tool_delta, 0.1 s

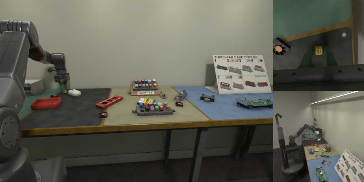R -522 306 928, 0 100 0, 7 0 100, 30. Base. Camera 323, 0 31 95, 100 -1 0

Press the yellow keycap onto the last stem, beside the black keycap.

R500500500500500500482 B500500500
